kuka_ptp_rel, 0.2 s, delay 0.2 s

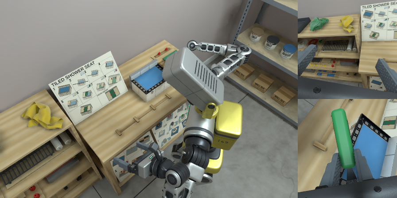R joints 90 129 -92 130 -55 61 -113, 260 -370 180, 46 53 -72, 82 6 57, 25. L joints 26 68 52 142 -81 99 6, 297 304 430, 89 -28 -37, -42 -81 -41, 110. Torso joints 445. Base. Camera 143 596 1196, 15 -57 -80, -96 -26 0

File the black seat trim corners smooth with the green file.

R: PTP_REL {A1 -4.29, A2 -8.03, A3 3.36, A4 -0.26, A5 -12.17, A6 -6.88, A7 19.61}
R: GRIP(0.0)
L: PTP_REL {A1 -0.17, A2 -0.49, A3 0.14, A4 0.27, A5 -0.18, A6 0.21, A7 -0.12}
SET_torso({t1 1.8})
